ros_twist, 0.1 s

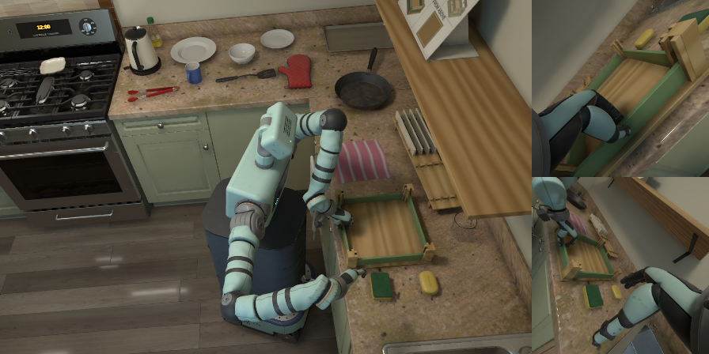R 450 -354 1142, 11 19 -98, 51 83 22, 81, tips 13 -10 103, 18 89 104, 3 90 105. L 368 -33 961, 8 0 -100, -94 -33 -7, 2, tips 12 -31 104, 14 -46 104, 3 -46 106. Base. Camera 508 -1023 2421, -27 60 -76, 94 34 -7

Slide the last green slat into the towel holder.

right_twist: {linear: {x: 0.000, y: 0.000, z: 0.000}, angular: {x: 0.00, y: 0.00, z: 0.00}}
right_gripper: {position: 0.081}
right_thumb: {thumb_x: 0.000, thumb_y: 0.000, thumb_z: 0.000}
right_index: {index_x: 0.000, index_y: 0.000, index_z: 0.000}
right_middle: {middle_x: 0.000, middle_y: 0.000, middle_z: 0.000}
left_twist: {linear: {x: 0.000, y: 0.000, z: 0.000}, angular: {x: 0.00, y: 0.00, z: 0.00}}
left_gripper: {position: 0.000}
left_thumb: {thumb_x: -0.008, thumb_y: 0.080, thumb_z: 0.038}
left_index: {index_x: -0.011, index_y: -0.061, index_z: 0.029}
left_middle: {middle_x: -0.002, middle_y: -0.025, middle_z: 0.013}
cmd_vel: {linear: {x: 0.000, y: 0.000}, angular: {z: 0.00}}
